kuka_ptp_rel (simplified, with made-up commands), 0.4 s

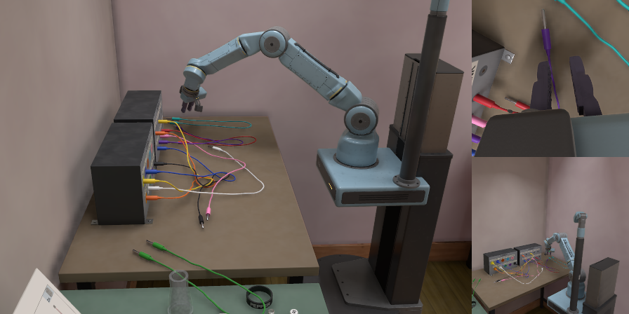R joints 21 49 2 72 -34 46 33, 703 -278 97, 27 -33 -90, -77 -64 0, 20. Torso joints 511. Base. Camera 621 1566 748, -6 -90 -43, -100 6 1

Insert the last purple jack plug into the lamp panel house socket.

PTP_REL {A1 -2.48, A2 2.61, A3 -1.94, A4 -0.82, A5 0.10, A6 -1.11, A7 4.77}
